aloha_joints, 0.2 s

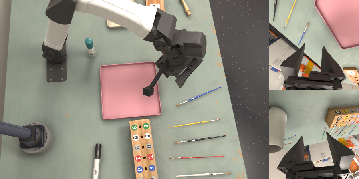R joints -16 -4 112 56 69 -26, 343 -336 112, 36 27 -89, -27 95 18, 75. L joints 19 21 89 49 94 57, 457 136 86, 36 -5 -93, -58 77 -26, 56. Camera 297 -194 937, 4 34 -94, 100 -9 0
[0.333, 0.359, 1.561, 0.858, 1.642, 0.996, 0.75, -0.280, -0.078, 1.949, 0.980, 1.202, -0.459, 1.00]

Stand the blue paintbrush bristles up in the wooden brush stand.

[0.464, 0.507, 1.406, 0.850, 1.811, 0.907, 0.75, -0.280, -0.078, 1.949, 0.980, 1.202, -0.459, 1.00]
